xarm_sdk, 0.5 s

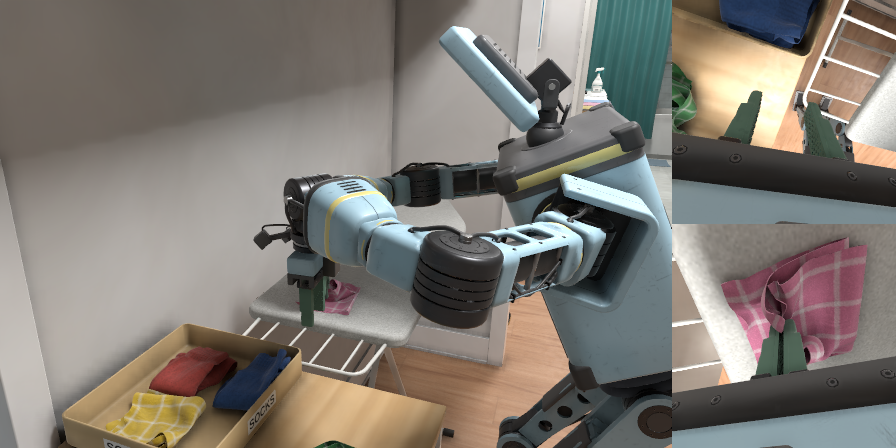R 549 82 910, -2 -16 -99, 4 -99 16, 2. L 473 360 1014, 0 -1 -100, -1 -100 1, 47. Base. Camera 179 1155 1466, 29 -90 -33, -95 -30 -1
right.set_servo_cartesian([548.9, 82.0, 909.9, 170.7, 1.5, 1.9])
right.set_gripper_position(19)
left.set_servo_cartesian([473.4, 360.3, 1013.8, 179.6, -0.3, -0.5])
left.set_gripper_position(363)
base.move(0.0, 0.0, 0.0)

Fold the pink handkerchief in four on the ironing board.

right.set_servo_cartesian([549.4, 86.4, 899.4, 170.6, 1.5, 1.9])
right.set_gripper_position(18)
left.set_servo_cartesian([473.3, 360.5, 1013.7, 179.6, -0.3, -0.4])
base.move(0.0, 0.1, 0.0)
